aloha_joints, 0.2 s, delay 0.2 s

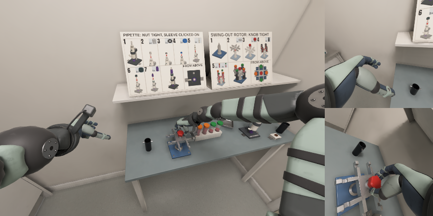R joints 149 29 11 109 4 -15 -50, 524 -208 147, -1 0 -100, 81 59 -1, 28, tips 11 20 104, 20 61 105, 5 61 105, -8 34 51. L joints 161 38 73 135 78 -7 61, 425 131 342, 43 -47 -77, -74 -67 0, 72, tips 12 3 105, 20 -81 105, 5 -81 105, -8 -34 56. Torso joints 640. Base. Head -12 35. Camera 139 -20 610, 80 -17 -58, -21 -98 0
[2.814, 0.670, 1.276, 2.354, 1.355, -0.128, 1.057, 0.89, 0.012, 0.003, 0.105, 0.020, -0.081, 0.105, 0.005, -0.081, 0.105, -0.008, -0.034, 0.056, 2.601, 0.511, 0.195, 1.905, 0.069, -0.258, -0.879, 0.35, 0.011, 0.020, 0.104, 0.020, 0.061, 0.105, 0.005, 0.061, 0.105, -0.008, 0.034, 0.051, 0.640, 0.000, 0.000, 0.000, -0.209, 0.612]

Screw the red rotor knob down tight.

[2.811, 0.669, 1.274, 2.352, 1.354, -0.125, 1.055, 0.89, 0.012, 0.003, 0.105, 0.020, -0.081, 0.105, 0.005, -0.081, 0.105, -0.008, -0.034, 0.056, 2.617, 0.215, 0.336, 2.019, 0.551, 0.007, 0.168, 0.19, 0.014, 0.023, 0.104, 0.020, 0.059, 0.105, 0.005, 0.059, 0.105, -0.008, 0.035, 0.049, 0.640, 0.000, 0.000, 0.000, -0.211, 0.614]
